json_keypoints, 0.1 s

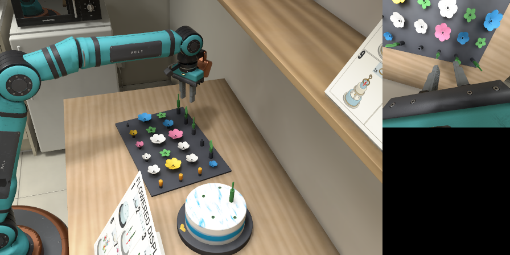R 763 292 168, 0 0 -100, -73 68 -1, 32. Camera 671 -948 982, 7 79 -61, 100 -8 1
{"arm": {"points": [762.3, 292.4, 287.9, 781.9, 274.1, 168.1, 743.7, 309.8, 167.8]}}

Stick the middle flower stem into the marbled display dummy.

{"arm": {"points": [746.8, 357.3, 274.3, 766.7, 339.9, 154.3, 728.0, 375.1, 154.2]}}
